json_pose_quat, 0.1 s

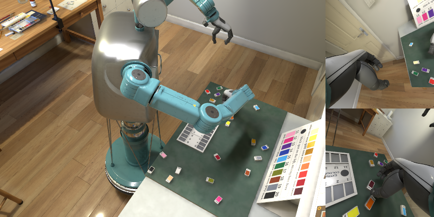R 506 -23 61, 0 0 -100, -15 99 0, 43, tips 15 18 125, 21 76 126, 4 76 125. L 470 238 280, 0 0 -100, -100 0 0, 43, tips 15 -18 124, 21 -76 125, 4 -76 125. Base. Camera 183 -962 1102, -1 66 -75, 100 2 1
{"right": {"position": [0.506, -0.023, 0.061], "rotation": [0.000, 0.076, -0.997, -0.001], "gripper": 0.043, "thumb": [0.015, 0.018, 0.125], "index": [0.021, 0.076, 0.126], "middle": [0.004, 0.076, 0.125]}, "left": {"position": [0.470, 0.238, 0.280], "rotation": [0.000, -0.707, 0.707, 0.000], "gripper": 0.043, "thumb": [0.015, -0.018, 0.124], "index": [0.021, -0.076, 0.125], "middle": [0.004, -0.076, 0.125]}, "base": [0.000, 0.000, 0.000]}

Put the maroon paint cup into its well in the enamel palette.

{"right": {"position": [0.506, -0.022, 0.057], "rotation": [-0.003, 0.086, -0.996, -0.002], "gripper": 0.044}, "left": {"position": [0.470, 0.237, 0.280], "thumb": [0.015, -0.017, 0.124]}}
